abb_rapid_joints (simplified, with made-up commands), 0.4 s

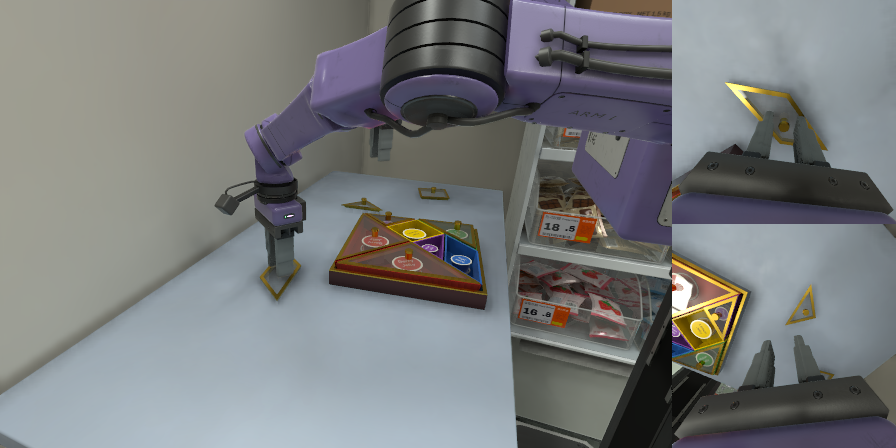R joints 134 29 39 98 106 77 -23, 520 -180 152, 0 0 -100, 69 -73 0, 29. L joints 101 25 56 71 -48 -79 -67, 601 169 24, 0 0 -100, 78 -63 0, 30. Torso joints 727. Base. Camera 306 675 355, 32 -86 -40, -93 -36 1
T_ROB_R: MoveAbsJ [133.8,29.4,39.1,97.6,106.0,76.7,-22.8], v10, fine, tool0;
T_ROB_R: g_MoveTo 29.5;
T_ROB_L: MoveAbsJ [100.7,24.7,56.4,71.1,-47.7,-78.5,-67.3], v10, fine, tool0;
T_ROB_L: g_MoveTo 30.3;
Set_torso [726.8];
Set_base [0.0,0.0,0.0];

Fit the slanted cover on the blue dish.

T_ROB_L: MoveAbsJ [100.6,24.6,56.4,70.9,-47.6,-78.6,-67.3], v10, fine, tool0;
T_ROB_L: g_MoveTo 0.3;
